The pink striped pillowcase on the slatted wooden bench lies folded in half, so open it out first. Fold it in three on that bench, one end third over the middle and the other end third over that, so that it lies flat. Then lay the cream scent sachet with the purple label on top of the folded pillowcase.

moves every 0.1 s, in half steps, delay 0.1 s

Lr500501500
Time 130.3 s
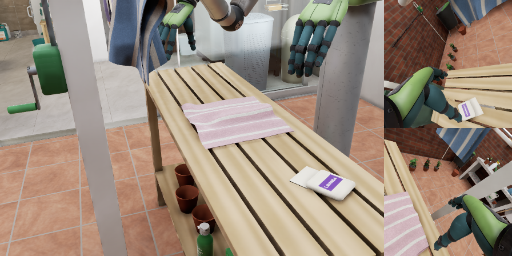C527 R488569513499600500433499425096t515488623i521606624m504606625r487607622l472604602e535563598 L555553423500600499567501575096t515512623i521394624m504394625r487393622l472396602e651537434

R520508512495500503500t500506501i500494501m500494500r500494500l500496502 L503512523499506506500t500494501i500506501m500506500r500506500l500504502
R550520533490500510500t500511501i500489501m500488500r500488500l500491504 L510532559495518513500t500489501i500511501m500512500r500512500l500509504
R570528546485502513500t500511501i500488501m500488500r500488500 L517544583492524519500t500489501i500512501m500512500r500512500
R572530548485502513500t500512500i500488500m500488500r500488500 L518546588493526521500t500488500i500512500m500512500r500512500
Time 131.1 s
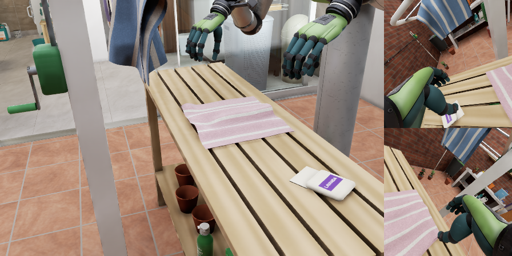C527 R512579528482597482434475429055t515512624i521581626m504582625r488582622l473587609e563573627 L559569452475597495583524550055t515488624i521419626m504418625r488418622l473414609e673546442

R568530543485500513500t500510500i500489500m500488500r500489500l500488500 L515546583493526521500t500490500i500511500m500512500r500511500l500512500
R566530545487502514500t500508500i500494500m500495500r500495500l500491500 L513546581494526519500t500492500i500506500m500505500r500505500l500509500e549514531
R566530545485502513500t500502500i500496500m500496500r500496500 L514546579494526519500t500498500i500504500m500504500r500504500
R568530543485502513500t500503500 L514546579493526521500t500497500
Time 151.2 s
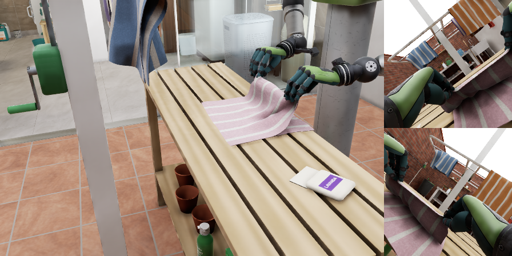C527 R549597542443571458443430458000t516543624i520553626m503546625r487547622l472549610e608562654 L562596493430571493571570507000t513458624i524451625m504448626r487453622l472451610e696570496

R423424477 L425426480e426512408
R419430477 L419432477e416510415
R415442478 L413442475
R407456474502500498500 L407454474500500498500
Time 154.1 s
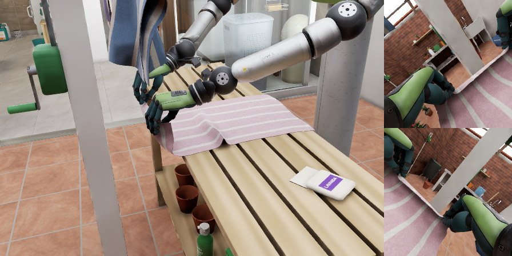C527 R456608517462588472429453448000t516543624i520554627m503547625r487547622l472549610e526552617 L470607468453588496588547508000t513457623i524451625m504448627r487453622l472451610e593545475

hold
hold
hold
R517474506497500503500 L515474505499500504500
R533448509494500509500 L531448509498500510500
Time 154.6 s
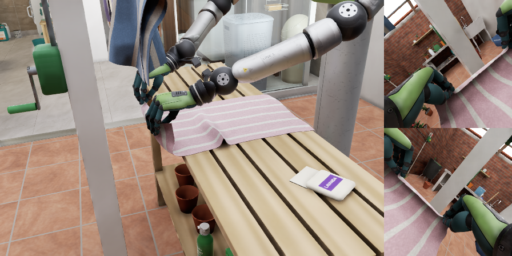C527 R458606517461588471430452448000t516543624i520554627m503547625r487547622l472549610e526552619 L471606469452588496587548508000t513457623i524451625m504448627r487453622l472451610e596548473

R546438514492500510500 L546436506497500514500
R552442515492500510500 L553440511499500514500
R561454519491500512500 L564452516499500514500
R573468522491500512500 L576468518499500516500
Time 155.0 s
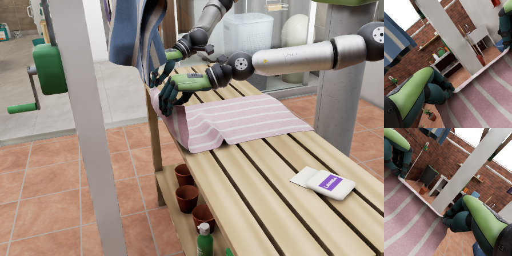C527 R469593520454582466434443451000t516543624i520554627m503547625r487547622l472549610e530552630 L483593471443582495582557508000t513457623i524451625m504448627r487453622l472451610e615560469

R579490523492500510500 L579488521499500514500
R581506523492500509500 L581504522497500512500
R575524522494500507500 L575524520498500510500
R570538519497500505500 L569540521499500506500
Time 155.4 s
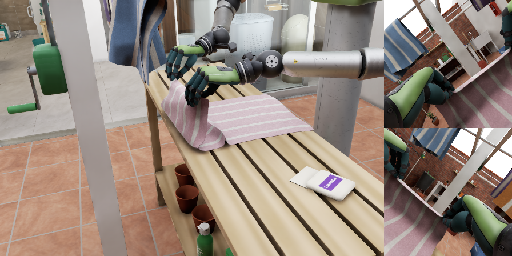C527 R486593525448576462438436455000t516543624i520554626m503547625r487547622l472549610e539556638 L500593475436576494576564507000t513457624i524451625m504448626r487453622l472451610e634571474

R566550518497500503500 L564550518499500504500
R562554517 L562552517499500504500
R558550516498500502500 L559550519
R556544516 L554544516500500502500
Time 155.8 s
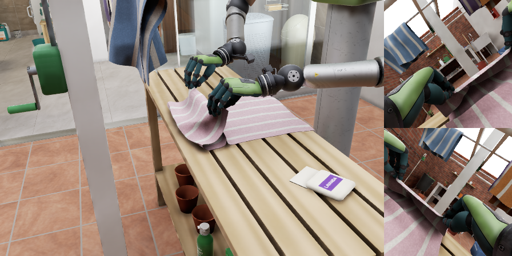C527 R499604528446575460440433456000t516543624i520554626m503547625r487547622l472549610e548561640 L513603479434575494574566507000t513457624i524451625m504448626r487453622l472451610e648577482

R554542516 L552540515
R550536515 L550536515
R535524510 L535524510
L514510503
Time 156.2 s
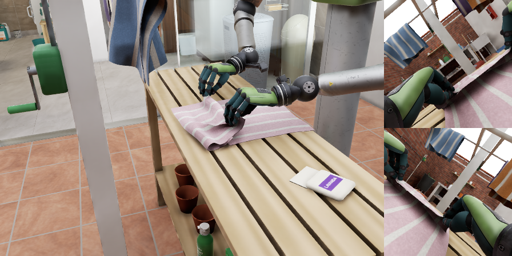C527 R509611531446574460440433456000t516543624i520554626m503547625r487547622l472549610e555563642 L523611482433574494574567507000t513457624i524451625m504448626r487453622l472451610e657579488

hold
L500500500
R500500502
hold
hold
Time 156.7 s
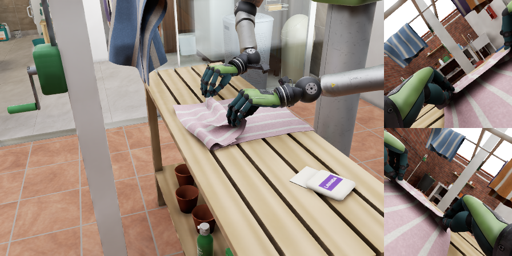C527 R510611531446574460440433456000t516543624i520554626m503547625r487547622l472549610e555563642 L523611482433574494574567507000t513457624i524451625m504448626r487453622l472451610e658579488

R488466497500500502500 L487466495500500502500
R475432493 L473432492
R469418491500500502500 L469418491502500502500
R469418491497500503500 L471418492501500504500e475484456
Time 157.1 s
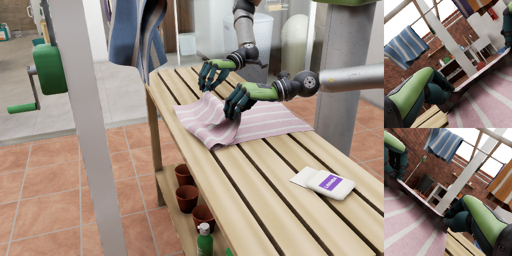C527 R506602530446574460440433456000t516543624i520553626m503546625r487547622l472549610e551560644 L520601481433574493573568507000t513457624i524451625m504448626r487453622l472451610e654577482

R469418491 L469420491e471482455
R467418491 L469420491
R467420491 L469418493
R467420491 L467418491
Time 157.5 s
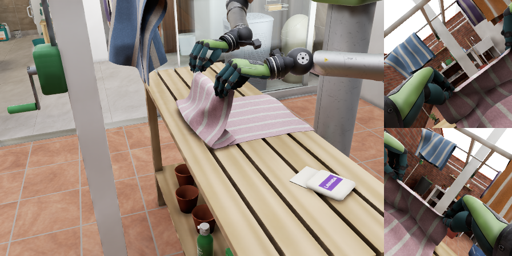C527 R499584529445573459441431457000t516543624i520553626m503546625r487547622l472549610e543555644 L513584479431573494572569507000t513457624i524451625m504448626r487453622l472451610e647573473

R467418491500500498500 L467418491500500498500
R467422491 L467424491501500496500
R461442490503500497500 L461442490501500496500
R454470486505500497500 L453470488499500494500
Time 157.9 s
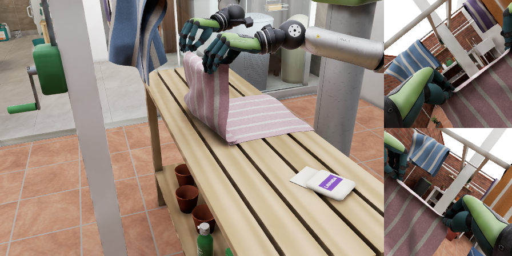C527 R492568527446574460440432457000t516543624i520553626m503546625r487547622l472549610e535549642 L506567477433574494573568507000t513457624i524451625m504448626r487453622l472451610e637567465

R450512485503498497500 L450512485499500494500
R450548485503500495500 L450546483501500494500
R450564485503500495500 L450564487
R455566488503500497500 L456566486501500496500
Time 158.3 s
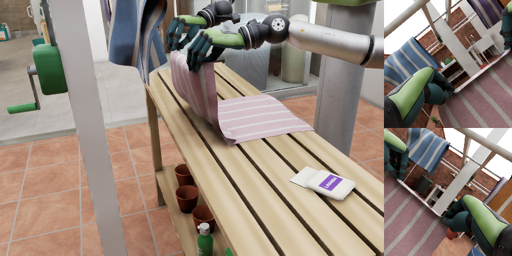C527 R481572523449577462438436454000t516543624i520554626m503547625r487547622l472549610e532549638 L495572474436577494577564507000t513457624i524451625m504448626r487453622l472451610e627565466

R480566496 L481566494
R510564502e530532494 L508564502
R535560510498500502500 L535562510500500502500
R548554514497500503500 L550554513499500504500
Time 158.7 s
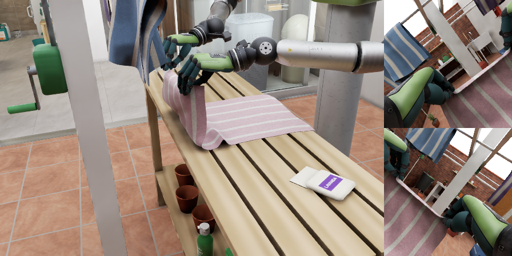C527 R479586523449578463437437454000t516543624i520554626m503547625r487547622l472549610e537555636 L493586474437578494577563507000t513457624i524451625m504448626r487453622l472451610e628568470

R557550518497500503500 L558550515499500506500
R562552517497500503500 L562552517
R564554518497500503500 L562554517499500504500
R562554517 L562554515499498504500
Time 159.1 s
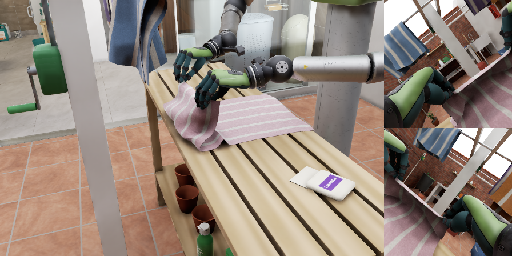C527 R492598526447575461439434455000t516543624i520553626m503546625r487547622l472549610e548561640 L505597477435576494575565507000t513457624i524451625m504448626r487453622l472451610e642575478

R560548517500500502500 L560548517
R556542516 L556542516500500502500
R554538516 L554540514
R548534514 L548534512
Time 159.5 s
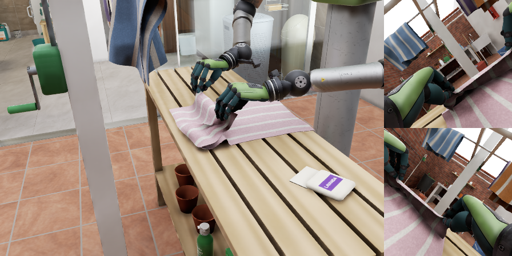C527 R504608530446575460440433456000t516543624i520553626m503546625r487547622l472549610e557564642 L518607481433574494574567507000t513457624i524451625m504448626r487453622l472451610e654578486

R531522509 L531522509
hold
hold
hold
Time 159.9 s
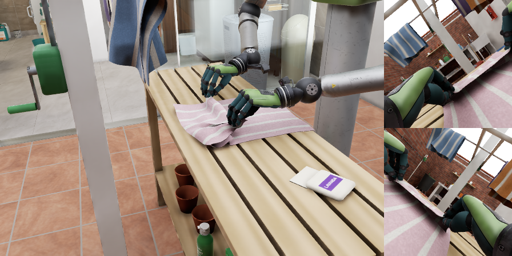C527 R510611531446574460440433456000t516543624i520553626m503546625r487547622l472549610e559565642 L524611482433574494574567507000t513457624i524451625m504448626r487453622l472451610e658579488

hold
hold
L498498500
hold
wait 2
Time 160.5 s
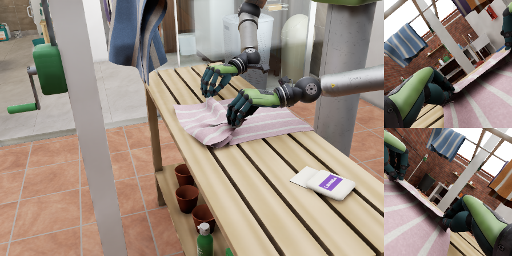C527 R510611531446575460440433456000t516543624i520553626m503546625r487547622l472549610e559565642 L523611482433574494574567507000t513457624i524451625m504448626r487453622l472451610e657579488

R500462500498502502500 L496460499
R498424498 L494420499500500502500
R499410496500502502500 L494404499499500504500
R497410495499502504500 L492406498
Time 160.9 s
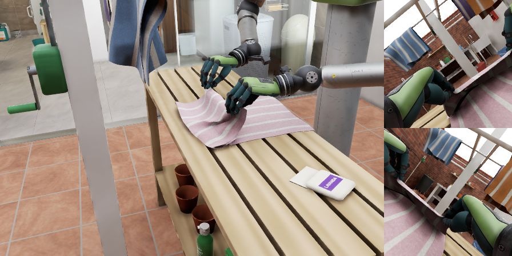C527 R509599531445574460440432457000t516543624i520553626m503546625r487547622l472549610e557563645 L522597482432573494573568507000t513457624i524451625m504448626r487453622l472451610e658577483

R495410495497504503500 L490406498500500502500e487484454
R493410492 L486406497499500504500
R490412492500504502500 L482406496
R485414493 L480408496
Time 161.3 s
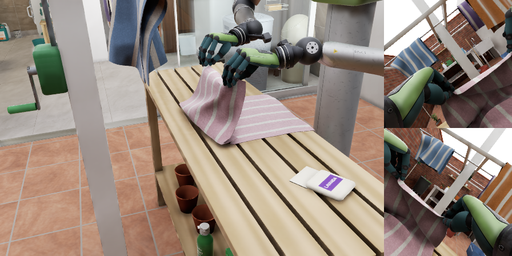C527 R508579530443572461440431459000t516543624i520553626m503546625r487547622l472549610e552560645 L519577481431572493572569507000t513458624i524451625m504448626r487453622l472451610e654574474

R484416490500504502500 L477410493
R480416488 L473410494
R478416487498504500500 L473408494
R476420489 L471414492
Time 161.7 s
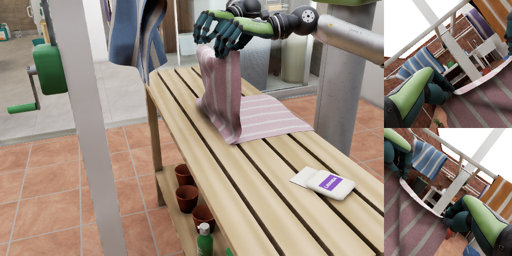C527 R504561528441572463439430461000t516543624i520553626m503546625r487547622l472549610e544558640 L514557480431572493572569507000t513458624i524451625m504448626r487453622l472451610e643569466

R468442485500504500500 L462436488
R457472483 L450466485500502498500
R447510482500504498500 L442504484
R443538482501502496500 L438534483500500498500
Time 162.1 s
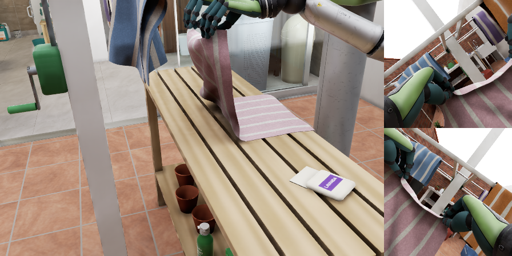C527 R495554524441573464438431463000t516543624i520553626m503546625r487547622l472549610e538557635 L504549477432573494573569506000t512458624i524451625m504448626r487453622l472451610e631564462

R443552482503502497500 L438550483
R445554482 L440552483500500498500
R448556483500500498500 L446554484501500496500e464488507
R452556486501500496500 L450554485501498496500e466488507
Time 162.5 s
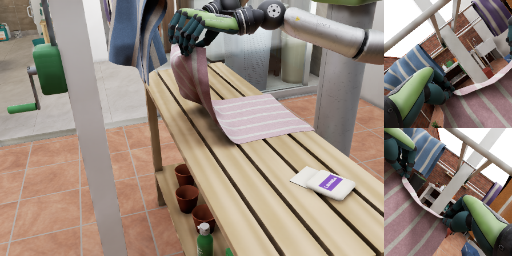C527 R483566520443574466436433462000t516543624i520554626m503546625r487547622l472549610e537558631 L491560473434575494574567507000t512457624i524451625m504448626r487453622l472451610e623562464

R453556488503502497500 L454554486501498496500e466492513
R455556488503500497500 L457556489501500496500
R459552489503500497500 L461556490501500494500
R461548490503500495500 L464552488501500494500
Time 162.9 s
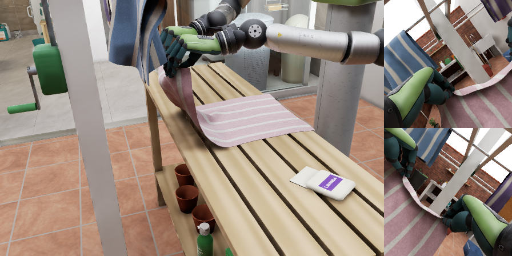C527 R473578518445577468434436461000t516543624i520554626m503546625r487547622l472549610e536559627 L481573471436577494577564507000t513457624i524451625m504448626r487453622l472451610e615560467

R463546490501498494500 L463548490501500494500
R463546492503498495500e496504479 L465548490499500494500
R462544494503498495500e494504478 L467548491499500494500
R465540492503498495500e492500478 L469544491501500494500
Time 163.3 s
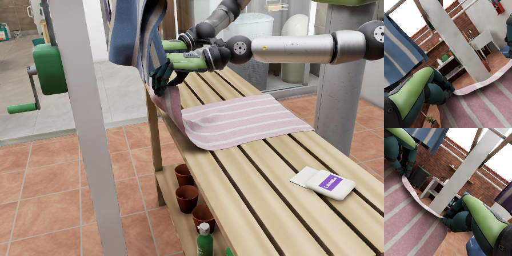C527 R465588516448580469432440459000t516543624i520554627m503546625r487547622l472549610e535559622 L474583469440580495580560507000t513457623i524451625m504448626r487453622l472451610e607556469

R478526495 L481528494
hold
hold
hold
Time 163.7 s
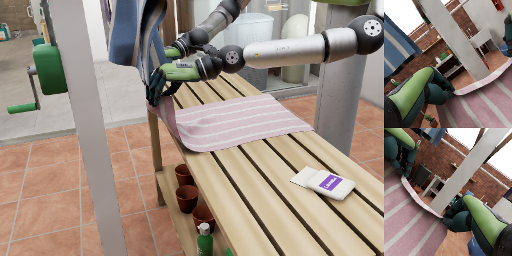C527 R462592515450581469431441458000t516543624i520554627m503546625r487547622l472549610e534559620 L471587468441581495580559507000t513457623i524451625m504448626r487453622l472451610e604554470

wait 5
R503500503 L504500501
R526498512500496502500 L533504509500500502500
R552496523497492503500 L564508518499500506500
R565496530495492505500 L581510522499500506500
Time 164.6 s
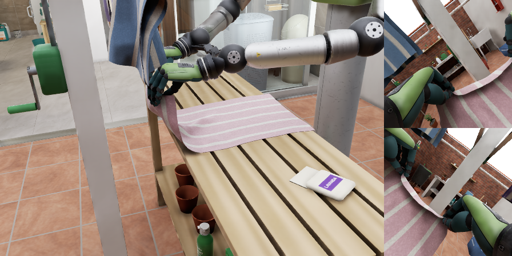C527 R466591517450580468433440457000t516543624i520554627m503546625r487547622l472549610e537560625 L476588469441580495580560507000t513457623i524451625m504448626r487453622l472451610e612560471

R566500528495492505500 L581510522499500506500
R566506526497494505500 L577518521499500506500
R568512527497496505500e547514539 L577524523499500506500
R569524523497496503500e554520532 L575530522499500506500
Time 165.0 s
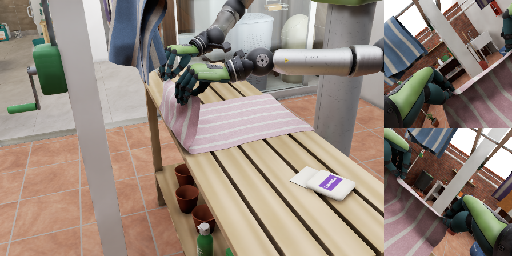C527 R480591523448577463437436455000t516543624i520554626m503546625r487547622l472549610e545562635 L493590474437577494577564507000t513457624i524451625m504448626r487453622l472451610e630570475

R569534521497498503500e556520526 L572536519
R569540521e557518522 L570542519499500504500
R567544521498500502500 L566544518
R558544516 L558546516500500502500
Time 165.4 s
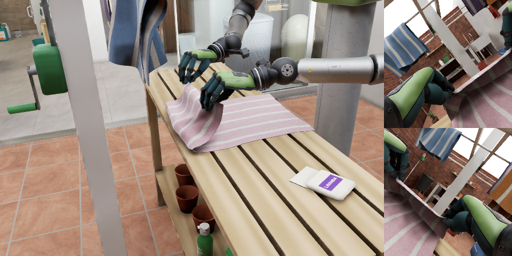C527 R495599528447575461439434456000t516543624i520553626m503546625r487547622l472549610e557566640 L509598478434575494575566507000t513457624i524451625m504448626r487453622l472451610e646576481

R552548513500500502500 L552548513
R545550512 L547550512
R539546510 L539546510
R523528507 L523530507
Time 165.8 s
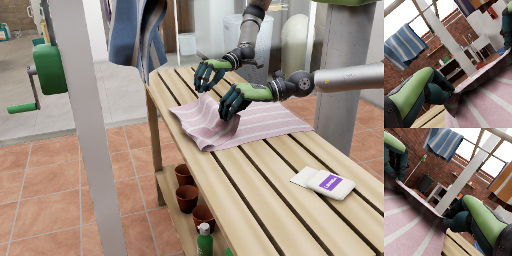C527 R506609530446574460440433456000t516543624i520553626m503546625r487547622l472549610e566569641 L520608481433574494574567507000t513457624i524451625m504448626r487453622l472451610e655579487

hold
R500502500
R500500500
hold
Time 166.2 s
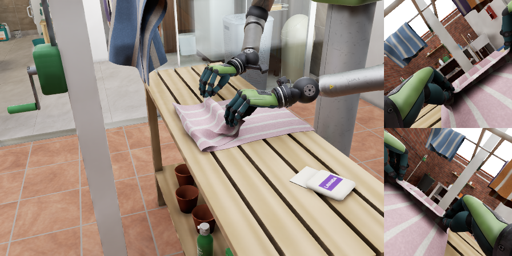C527 R508611531446574460440433456000t516543624i520553626m503546625r487547622l472549610e567569641 L522611482434574494574567507000t513457624i524451625m504448626r487453622l472451610e656579488

hold
hold
R518506502 L518504500
R536512502 L536512502
R536518502 L536520502
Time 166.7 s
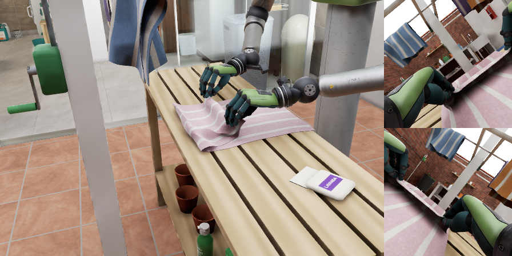C527 R511612531446574460440433456000t516543624i520553626m503546625r487547622l472549610e569569641 L524611482434575494574567507000t513457624i524451625m504448626r487453622l472451610e659579488

R520524502 L520526500
R508528502 L510532500
R506528501 L504528499
R508526502 L508524502
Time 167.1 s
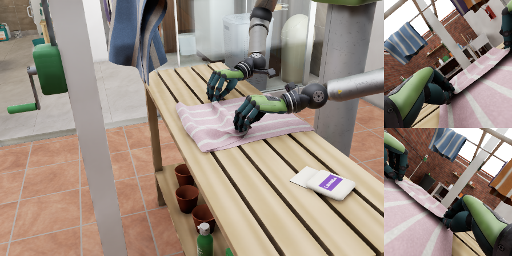C527 R515617531446574460440433456000t516543624i520554626m503546625r487547622l472549610e572570640 L529617482434574494574567507000t513457624i524451625m504448626r487453622l472451610e661579490

R510518502 L514516503
R513508505 L523508507
R519506506 L527504508
R517498506 L521498507
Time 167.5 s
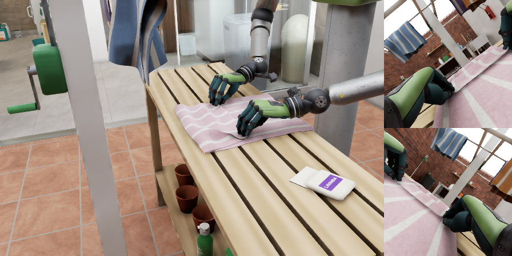C527 R517619532445574460441433456000t516543624i520553626m503547625r487547622l472549610e573571641 L532619483433574494574567507000t513457623i524451625m504448626r487453622l472451610e665579492

R511492504 L514490503
R504492501 L506490501
R500496500
hold
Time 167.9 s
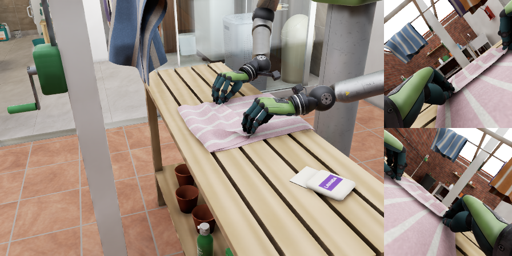C527 R519618532446574461440433456000t516543624i520553626m503547625r487547622l472549610e574570642 L535618483433574494574567507000t513457624i524451625m504448626r487453622l472451610e667579492

hold
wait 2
R500496500500500498500 L498496500t505482493i496512495
R498494500t501510496i500492497m501501499r499506500l499505500 L498494500500500498500t504490496i497505498m500503498r499495500l499495500
R498494500502500498500t500494499i501507500m500514500r500513500l499512501 L498492498501500496500t503506500i498492500m500491499r500487501l499486501
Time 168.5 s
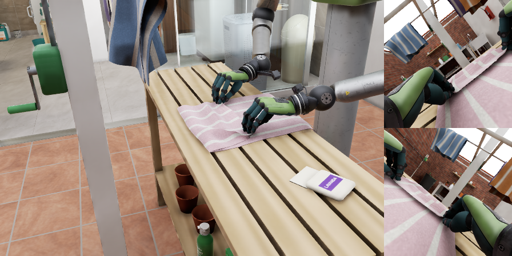C527 R519618532447575460440434456000t516543624i520553626m503547625r487547622l472549610e574570642 L534618483434575494574567507000t513458624i524451625m504448626r487453622l472451610e667579492

R498494500503500497500t499483500i501515500m500520501r499520500l500519500 L498492500t503517501i498481501m500484499r499479500l500480500
R498492500t499481500i500516499m501516500r500515500 L496490499500500498500t503520501i499481499m500485499r500483500
R498492500502500498500i500514499m501513500r501509499l501511499 L496492499501500496500i499485500m500489500r501490499l501493499
R498494500502500498500t500494501i500505499m500506500r501506500l501506499 L498492500t500506500i499494499m500496500r501495499l501494499
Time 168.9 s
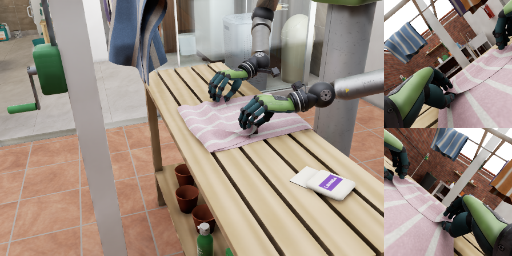C527 R519616532448576462438435455025t515526624i521567626m504565625r487566622l472568610e573570642 L534616483435576494576565507026t515474624i522433625m504432625r487433622l472432610e666578490

R498494500503500497500 L498492500501500496500
R498494500 L498492500
R498492498500500498500t500501500l500501500 L500492500498500498500l500499500
R506492501500500498500 L508492502498500498500
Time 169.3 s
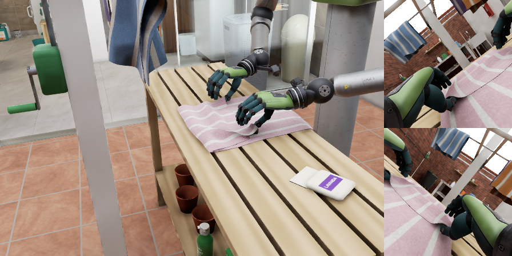C527 R518615532449578463437437454032t515523625i521570625m504570626r488571622l473572609e572569643 L534614483437578495577563507032t515477624i521430625m504430625r488429621l473427609e666578488

R515494507502500498500 L518494504501500496500
R530494513 L532494505
R545494518498500502500 L545494508500500502500
R566490526494500507500 L563490510498500510500
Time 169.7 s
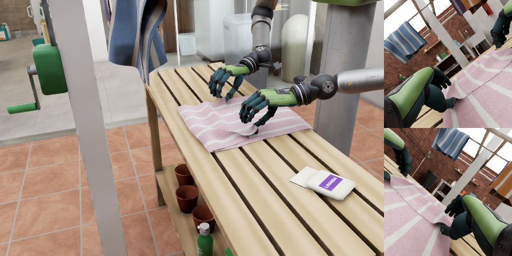C527 R523613534450579464437438453031t515524625i521570625m504570626r488571622l472572609e575568646 L539613484439579494578562507032t515477624i521430625m504430625r488429621l472427609e673577489

R585488535491498512500 L581488513498500518500
R594488539486494517500e536478541 L592488518497502522500
R594494539484490519500e519476537 L594492518497504524500
R596500539484482517500e503474535 L596498519499508524500
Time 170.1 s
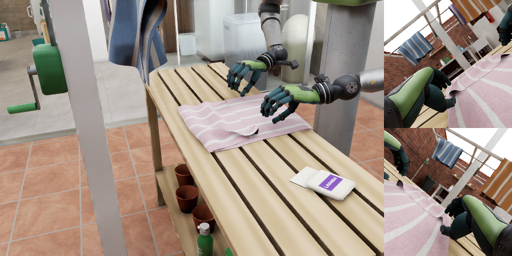C527 R541611541444570456445428457031t515524625i521570625m504570626r488571622l472572609e583564654 L556610487429570494570571506032t515477624i521430625m504430625r488429621l473427609e692573498

R596504537482476517500e491474531 L598502519499512524500
R594506539482472517500e487478524 L600506519499514524500
R589512535484474517500e487488514 L596512521499514524500
R573532530483478515500 L579530515499512524500
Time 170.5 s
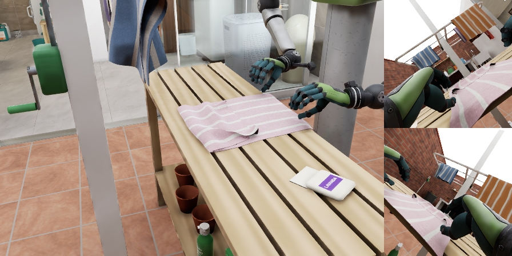C527 R562611548445556438463417459031t515524625i521570625m504570626r488571622l472572609e581559659 L578610491417556501556583500032t515477624i521430625m504430625r488429621l473427609e706564500

R554552524483484515500 L559552511501508523500
R535566516483488515500 L541568507501506523500
R523568509483492513500 L528570504502506521500
R510544502 L512546501501504513500
